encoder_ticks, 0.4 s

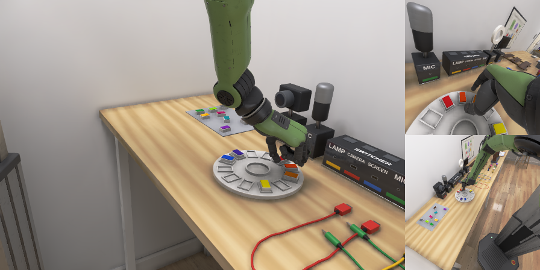R joints -59 58 78 -44 167, 41 -672 900, 23 -21 -95, -45 -89 9, 23, tips 15 21 124, 15 73 125, 6 43 74, -10 40 66. Torso joints 902. Base. Camera -601 -437 1245, 91 -5 -41, -4 -100 3
1374,2711,2939,1545,3945,23,15,21,124,15,73,125,6,43,74,-10,40,66,902,0,0,2048

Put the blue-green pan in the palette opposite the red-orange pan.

1441,2737,3042,1413,3846,23,15,20,124,15,73,125,6,44,74,-10,40,65,902,0,0,2048
